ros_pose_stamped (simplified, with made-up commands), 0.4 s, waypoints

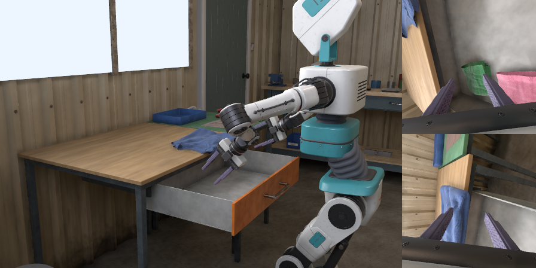R 495 -259 830, 88 0 -47, -47 0 -88, 80. L 469 223 770, 67 1 -74, -74 0 -67, 70. Base. Camera -344 1608 1303, 52 -83 -22, -85 -53 0
right_pose: {position: {x: 0.4951, y: -0.2593, z: 0.8299}, orientation: {x: -0.607, y: 0.605, z: -0.365, w: 0.364}}
right_gripper: {position: 0.0799}
left_pose: {position: {x: 0.4691, y: 0.2234, z: 0.7702}, orientation: {x: -0.661, y: 0.658, z: -0.253, w: 0.257}}
left_gripper: {position: 0.0703}
base: {forward: 0.0000, left: 0.0000, turn_left: 0.000}

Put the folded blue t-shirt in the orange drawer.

right_pose: {position: {x: 0.5031, y: -0.2624, z: 0.8263}, orientation: {x: -0.594, y: 0.588, z: -0.387, w: 0.388}}
right_gripper: {position: 0.0839}
left_pose: {position: {x: 0.4786, y: 0.1539, z: 0.7936}, orientation: {x: -0.639, y: 0.635, z: -0.308, w: 0.308}}
left_gripper: {position: 0.0803}
base: {forward: -0.0002, left: 0.0000, turn_left: 0.000}
